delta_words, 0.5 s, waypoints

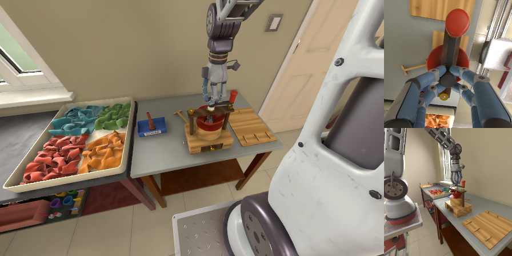R 84 314 453, 0 100 0, 36 0 -93, 6, tips 19 -11 145, 18 11 146, -18 12 146, -18 -12 146. Camera 583, 0 73 68, 100 0 0

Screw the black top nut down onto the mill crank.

R up 1 ccw 7 open 23t499488501i500512501m500510501r500489501
